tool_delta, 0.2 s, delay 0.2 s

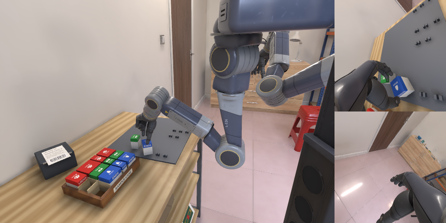R 463 201 972, 0 100 0, 2 0 100, 96, tips 15 -12 123, 21 106 124, 4 106 125, -13 107 122, -28 104 102. L -110 397 712, -25 97 -7, 24 0 -97, 55, tips 15 -11 124, 24 -82 125, 6 -82 126, -10 -40 66, -21 -39 59. Base. Camera 1259, -2 37 93, 100 5 0

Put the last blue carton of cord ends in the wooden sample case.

R500500500500500500500 L504500516500500499498t500498500i500502500m500502500r500500500l500500500 B500500500
